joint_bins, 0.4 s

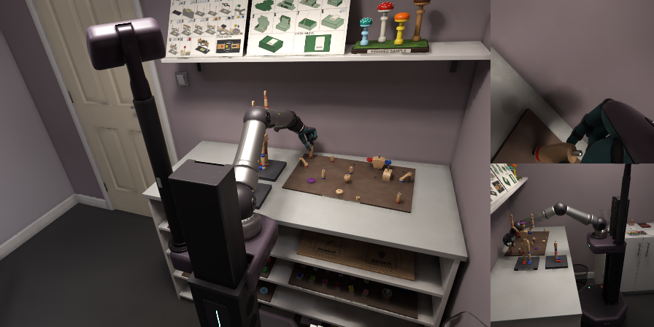R joints -8 65 -14 47 -24 36 21, 808 -55 79, -5 -40 -92, 99 -12 0, 9, tips 15 30 124, 15 64 125, 7 44 63, -10 41 57, -22 41 52. Torso joints 645. Base. Camera -644 -398 859, 77 39 -50, 39 -91 -10

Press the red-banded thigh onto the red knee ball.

164 81 173 178 156 106 93 0 128 128 128 128 128 128 128 129 127 128 128 128 128 129 127 128 128 128 128
